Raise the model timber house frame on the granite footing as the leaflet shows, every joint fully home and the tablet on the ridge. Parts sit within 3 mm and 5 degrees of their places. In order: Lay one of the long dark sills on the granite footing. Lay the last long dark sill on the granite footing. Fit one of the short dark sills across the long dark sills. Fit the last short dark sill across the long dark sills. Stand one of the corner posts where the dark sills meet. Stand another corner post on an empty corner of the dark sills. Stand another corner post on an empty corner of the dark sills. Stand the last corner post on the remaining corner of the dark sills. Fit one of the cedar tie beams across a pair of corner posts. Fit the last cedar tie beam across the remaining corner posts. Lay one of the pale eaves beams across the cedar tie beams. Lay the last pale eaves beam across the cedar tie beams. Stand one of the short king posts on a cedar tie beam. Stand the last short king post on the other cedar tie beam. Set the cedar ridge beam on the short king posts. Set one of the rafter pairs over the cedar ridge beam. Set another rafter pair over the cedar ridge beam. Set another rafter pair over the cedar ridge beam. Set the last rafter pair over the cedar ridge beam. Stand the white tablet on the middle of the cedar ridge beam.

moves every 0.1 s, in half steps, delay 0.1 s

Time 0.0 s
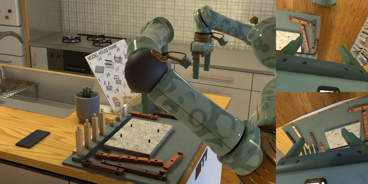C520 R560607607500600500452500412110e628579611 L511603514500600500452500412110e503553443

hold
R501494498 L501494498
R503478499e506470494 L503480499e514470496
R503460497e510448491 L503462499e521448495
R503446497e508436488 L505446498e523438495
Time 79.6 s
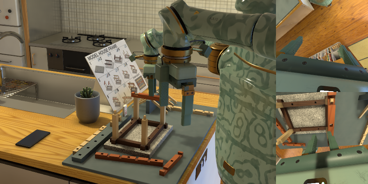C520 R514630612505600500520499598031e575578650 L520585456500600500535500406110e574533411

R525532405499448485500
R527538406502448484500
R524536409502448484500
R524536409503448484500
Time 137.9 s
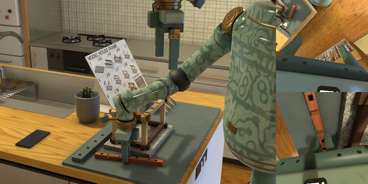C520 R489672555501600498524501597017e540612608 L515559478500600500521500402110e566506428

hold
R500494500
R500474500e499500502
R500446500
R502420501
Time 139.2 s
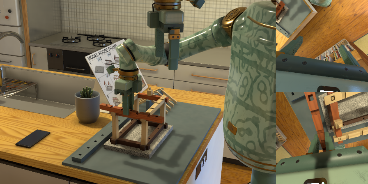C520 R491630563500600499548501588017e529591623 L515559478500600500521500402110e566506428

R521458567499572497500
R521476567501574498500
R521488567501574498500
R519492566501572498500
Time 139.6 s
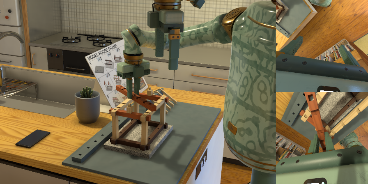C520 R496620578500600499589501546017e534580637 L515559478500600500521500402110e566506428

R521492567501570498500
R521492567501572498500
R520492564501570498500
R517496559501566498500
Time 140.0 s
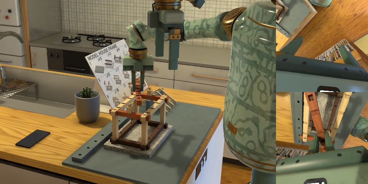C520 R499619590500600499600500503017e543572648 L515559478500600500521500402110e566506428

R516504552500556500500
R511520534500538500500
R508532520500522500500
R504524508
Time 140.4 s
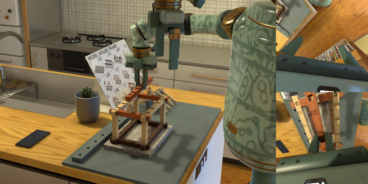C520 R502621601501600499592499462017e552566654 L515559478500600500521500402110e566506428

R501508503
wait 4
R501500498
hold
hold
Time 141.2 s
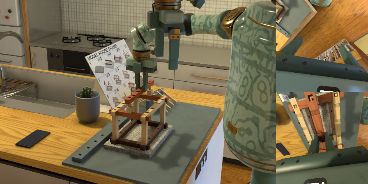C520 R502623602501600499592499460017e553567655 L515559478500600500521500402110e566506428

hold
R501504498502500501500
R499508497
R499510497501500503500
R500512500
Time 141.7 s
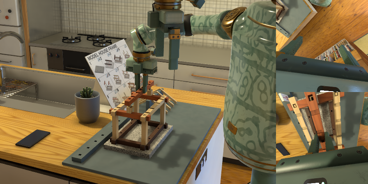C520 R502624601500600500592500460017e552567655 L515559478500600500521500402110e566506428

R502512501
R502512501
R500512500
R500510500
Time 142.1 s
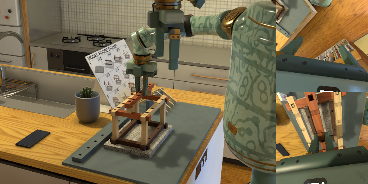C520 R502627601500600500592500460017e553568655 L515559478500600500521500402110e566506428

hold
hold
hold
R504500501
R503500503
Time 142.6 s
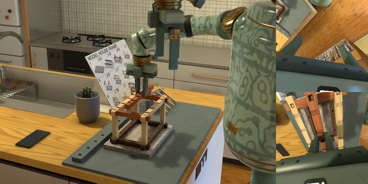C520 R502628601499600499592500460017e553568655 L515559478500600500521500402110e566506428

hold
hold
hold
hold
R502500501501500498514
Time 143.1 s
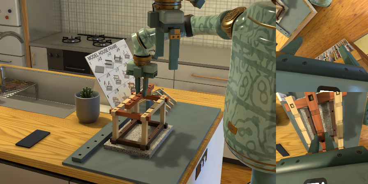C520 R503628602499600499592500460017e553568655 L515559478500600500521500402110e566506428

hold
hold
hold
R500496500
R500474500
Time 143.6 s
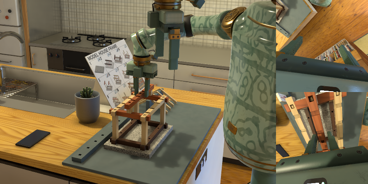C520 R503628602500600500592500460031e553568655 L515559478500600500521500402110e566506428

R501452504500504500500
R503450522500514500500
R506464544500528500500
R508484573500548500500
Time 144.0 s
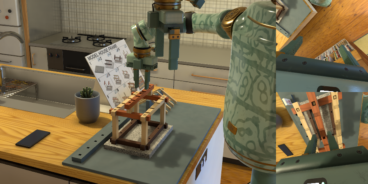C520 R503620605500600500589500454031e554565656 L515559478500600500521500402110e566506428

R509500594500562500500
R510508605500570500500
R510514610498572499500
R510526605500570500500
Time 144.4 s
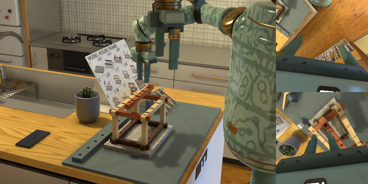C520 R504620625500600499559499419031e565555661 L515559478500600500521500402110e566506428

R509542603500566500500
R508554598500564500500
R509560596500564500500
R507560594502562501500
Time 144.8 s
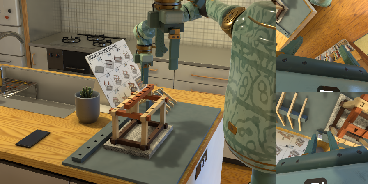C520 R506628644501600499520499402031e572548662 L515559478500600500521500402110e566506428

R508562592502560501500
R508564587502558501500
R506562580502552501500
R505560553500536500500
